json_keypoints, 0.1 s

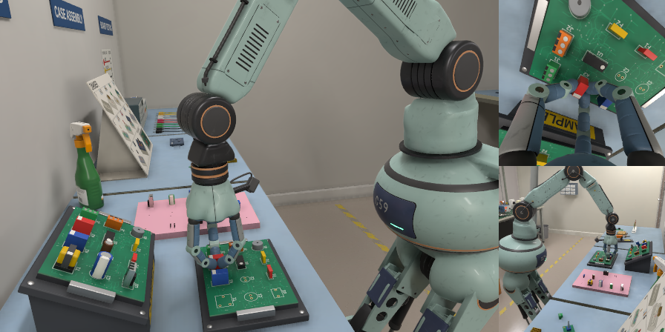R 490 100 40, -1 -1 -100, 8 100 -1, 10, tips 0 -14 145, 8 9 144, -8 9 143. Base. Camera 587 687 400, -25 -92 -31, -96 27 -3
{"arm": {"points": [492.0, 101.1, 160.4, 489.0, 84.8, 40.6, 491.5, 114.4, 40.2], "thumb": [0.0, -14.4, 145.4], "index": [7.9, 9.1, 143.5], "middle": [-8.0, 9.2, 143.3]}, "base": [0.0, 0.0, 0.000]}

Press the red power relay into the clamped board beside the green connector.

{"arm": {"points": [492.1, 101.7, 160.4, 488.7, 84.9, 40.6, 491.3, 116.3, 40.2], "thumb": [0.0, -16.4, 145.3], "index": [9.9, 10.1, 143.5], "middle": [-10.0, 10.2, 143.3]}}
